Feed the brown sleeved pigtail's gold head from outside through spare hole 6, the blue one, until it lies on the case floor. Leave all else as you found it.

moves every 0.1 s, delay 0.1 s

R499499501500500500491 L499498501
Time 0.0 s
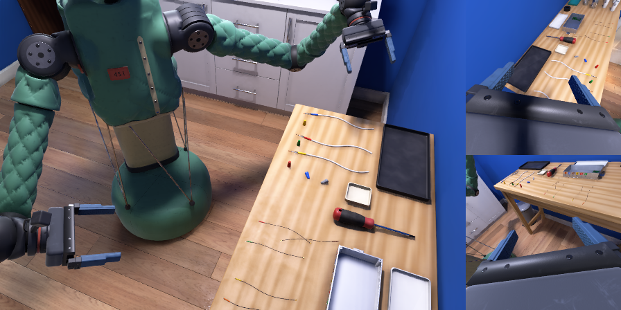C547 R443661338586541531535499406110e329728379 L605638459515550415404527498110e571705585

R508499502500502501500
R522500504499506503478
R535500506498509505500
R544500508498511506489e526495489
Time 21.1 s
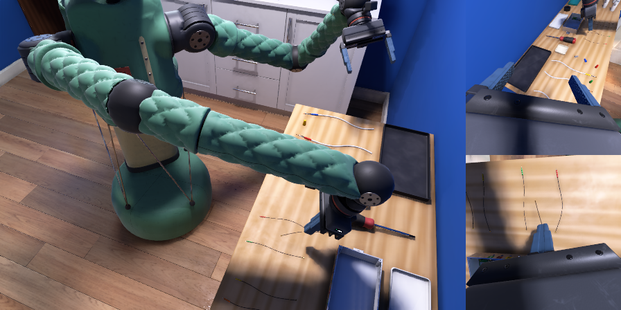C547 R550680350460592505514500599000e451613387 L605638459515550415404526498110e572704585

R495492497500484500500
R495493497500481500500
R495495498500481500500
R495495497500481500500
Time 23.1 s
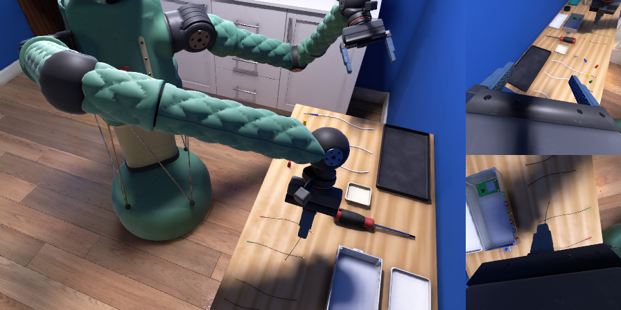C547 R545674343488591461404500530000e428591376 L605638459515550415404526498110e572704585

R498500498500481500500
R498500498500481500500
R499500499500482499500
R499500499500482499500
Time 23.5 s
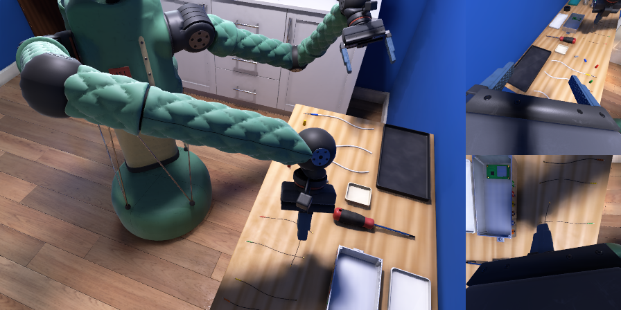C547 R545675342500591459400500501000e421591372 L605638459515550415404526498110e572704585

R499500499500481500500
R498501499500481500500
R499501499500482500500
R499500499500482500500
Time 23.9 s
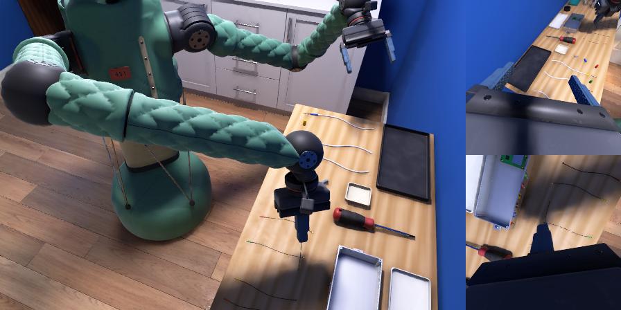C547 R545676341510591460403500476000e416592368 L605638459515550415404526498110e572704585

R499500500500481500500
R499501500500481499500
R500501500500482499500
R500501500500482500500
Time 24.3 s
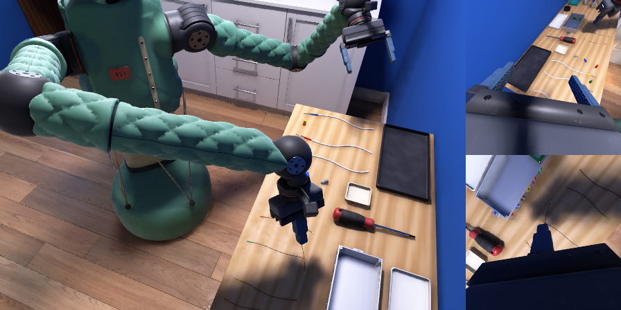C547 R545677341522591465416500446000e409595363 L605638459515550415404526498110e572704585

R500501501500481500500
R500502501500481500500
R499502500500482500500
R500500500500482499500e496517493
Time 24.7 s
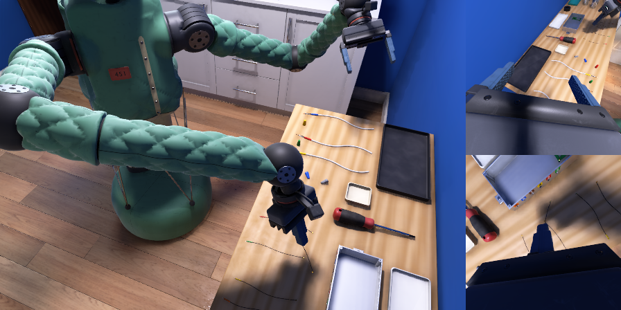C547 R546678341529591472431500427000e405599360 L605638459515550415404526498110e572704585

R500501501500481499500
R500501501500482500500
R500502500500484500500
R501503500500488500500
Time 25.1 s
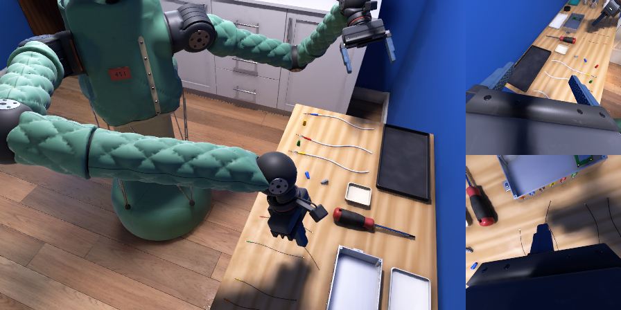C547 R546679341537591482457500410000e400606356 L605638459515550415404526498110e572704585

R502503500500494499500
R503501499
R501500499500500500500
hold
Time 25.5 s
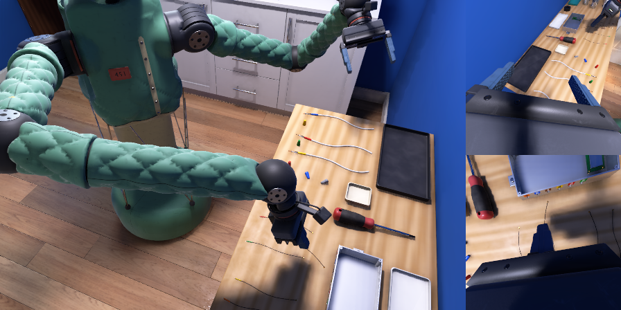C547 R548681340539591485464500407000e401609356 L605638459515550415404526498110e572704585

hold
hold
hold
hold
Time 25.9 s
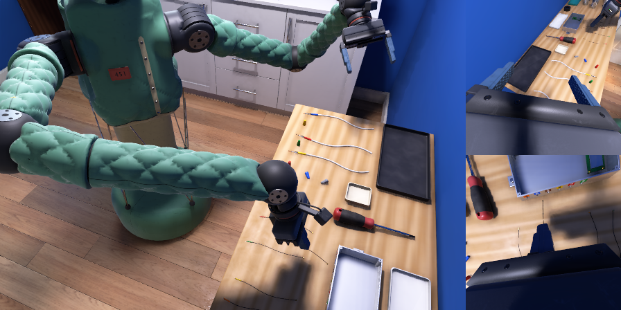C547 R548681340538591485464500407000e401609356 L605638459515550415404526498110e572704585

hold
hold
hold
hold
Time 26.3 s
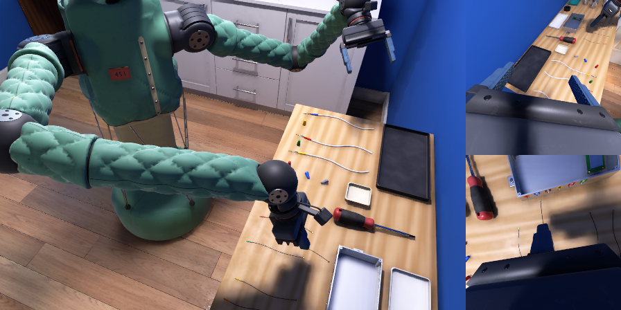C547 R548681340538591485464500407000e401609356 L605638459515550415404526498110e572704585

hold
hold
hold
hold
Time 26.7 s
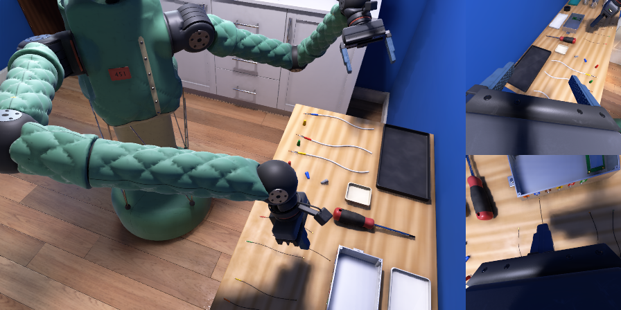C547 R548681340538591485464500407000e401609356 L605638459515550415404526498110e572704585

hold
hold
hold
hold
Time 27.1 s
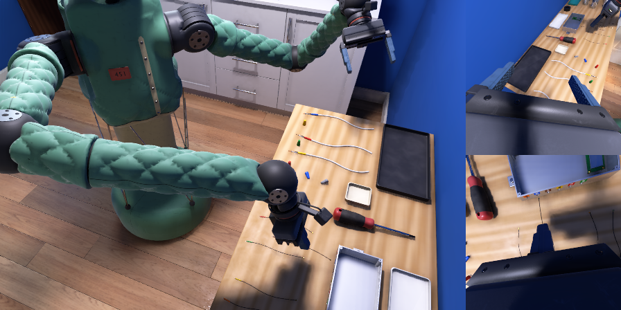C547 R548681340538591485464500407000e401609356 L605638459515550415404526498110e572704585

hold
hold
hold
hold
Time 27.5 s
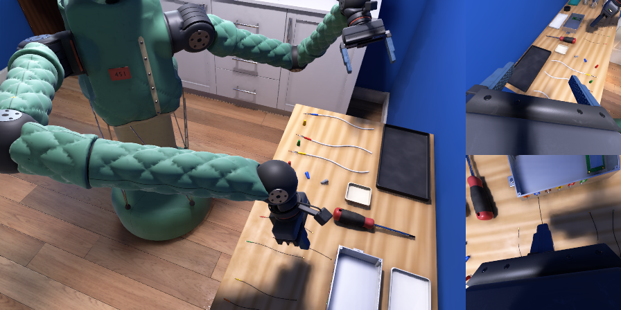C547 R548681340538591485464500407000e401609356 L605638459515550415404526498110e572704585

R499500501
R499502501
R500504501
R500504501
